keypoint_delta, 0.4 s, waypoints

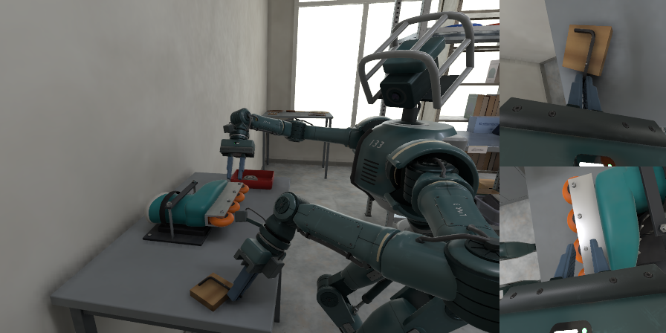R -52 297 835, -10 82 -56, -98 0 18, 26. L -31 417 450, -56 81 -17, 52 50 69, 4. Base. Camera 438, 0 30 95, 100 1 0

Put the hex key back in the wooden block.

R501500500 L501471499496498499501502505 B500500500
